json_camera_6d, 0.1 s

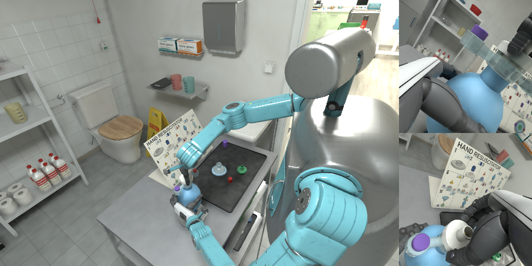R -58 182 925, 7 83 56, -22 -53 82, 53, tips 14 10 125, 24 78 126, 6 78 125. L -52 276 980, 21 -42 88, 98 6 -20, 96, tips 16 12 123, 21 -98 125, 5 -102 125. Base. Camera 936, -7 -82 -57
{"right": {"position": [-0.058, 0.182, 0.925], "rotation": [-0.974, 0.178, -0.143, -0.217, -0.533, 0.818], "gripper": 0.053, "thumb": [0.014, 0.010, 0.125], "index": [0.024, 0.078, 0.126], "middle": [0.006, 0.078, 0.125]}, "left": {"position": [-0.052, 0.276, 0.980], "rotation": [-0.032, -0.906, -0.422, 0.978, 0.059, -0.200], "gripper": 0.096, "thumb": [0.016, 0.012, 0.123], "index": [0.021, -0.098, 0.125], "middle": [0.005, -0.102, 0.125]}, "base": [0.000, 0.000, 0.000]}

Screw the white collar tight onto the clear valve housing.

{"right": {"position": [-0.059, 0.178, 0.921], "rotation": [-0.892, 0.304, -0.334, -0.446, -0.473, 0.760], "gripper": 0.057, "thumb": [0.015, 0.008, 0.125], "index": [0.024, 0.081, 0.126], "middle": [0.006, 0.081, 0.125]}, "left": {"position": [-0.052, 0.276, 0.980], "rotation": [-0.031, -0.906, -0.422, 0.978, 0.059, -0.199], "gripper": 0.082, "thumb": [0.015, -0.020, 0.127], "index": [0.020, -0.071, 0.126], "middle": [0.005, -0.085, 0.125]}, "base": [0.000, 0.000, 0.000]}
